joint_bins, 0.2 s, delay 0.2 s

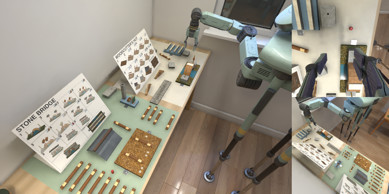R joints 65 104 -77 91 -75 103 103, 723 -154 145, -1 1 -100, -95 -30 1, 60. Torso joints 592. Base. Camera 102 983 887, 48 -50 -72, -72 -69 0

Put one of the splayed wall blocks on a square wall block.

119 123 119 101 119 123 107 128 128 128 128 128
